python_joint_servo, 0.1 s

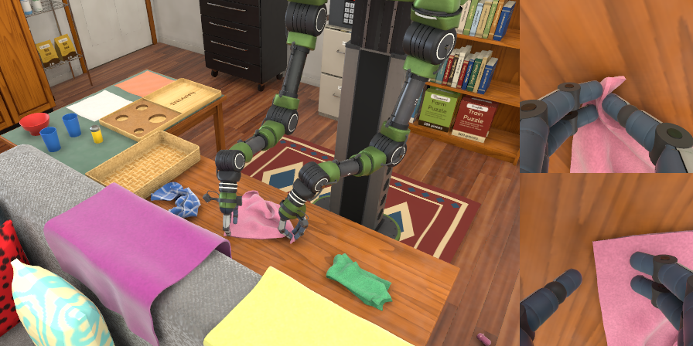R joints -4 21 79 17 -63 154, 659 -151 43, 0 0 -100, -88 -47 0, 42, tips 0 -30 146, 12 29 147, -12 29 147. L joints -19 10 92 10 -64 165, 564 37 30, -1 0 -100, 84 -54 -1, 0, tips 0 5 146, 12 -12 147, -12 -13 146. Torso joints 539. Base. Camera 1440 559 1065, -64 -47 -61, -58 81 -2
right.servo_j([-0.073, 0.373, 1.371, 0.289, -1.105, 2.685])
right.gripper.move(0.042)
right.move_thumb(0.000, -0.030, 0.146)
right.move_index(0.012, 0.029, 0.147)
right.move_middle(-0.012, 0.029, 0.147)
left.servo_j([-0.332, 0.182, 1.603, 0.170, -1.112, 2.882])
left.gripper.move(0.000)
left.move_thumb(0.000, 0.005, 0.146)
left.move_index(0.012, -0.012, 0.147)
left.move_middle(-0.012, -0.013, 0.146)
torso.move(0.539)
base.move(0.000, 0.000, 0.000)

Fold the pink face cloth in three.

right.servo_j([-0.073, 0.369, 1.313, 0.299, -1.044, 2.664])
right.move_thumb(0.000, -0.031, 0.146)
left.move_thumb(0.000, -0.007, 0.140)
left.move_index(0.012, -0.002, 0.143)
left.move_middle(-0.012, -0.005, 0.143)
